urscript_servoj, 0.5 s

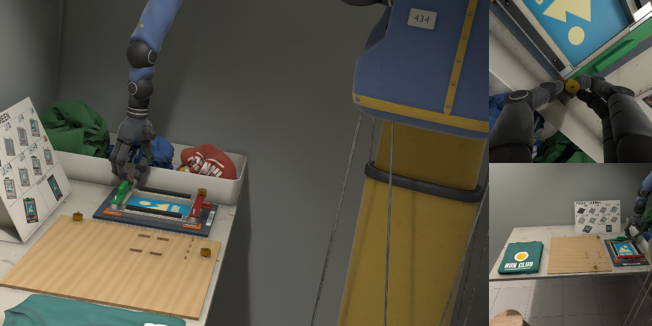R joints 60 111 -125 106 -26 -4 102, 88 -816 74, 0 0 -100, 91 -40 0, 24, tips 0 -24 177, 15 23 178, -15 22 178. Torso joints 946. Camera 2032 233 803, -90 -33 -28, -38 91 15
servoj([1.0458, 1.9442, -2.1857, 1.8535, -0.4539, -0.0751, 1.7849])
rq_move(215)
set_thumb([0.000, -0.024, 0.177])
set_index([0.015, 0.023, 0.178])
set_middle([-0.015, 0.022, 0.178])
set_torso([0.946])

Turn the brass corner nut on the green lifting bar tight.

servoj([0.8757, 1.9038, -2.0968, 1.8506, -0.3712, -0.0533, 0.8245])
set_thumb([0.000, -0.025, 0.177])
set_middle([-0.015, 0.023, 0.178])
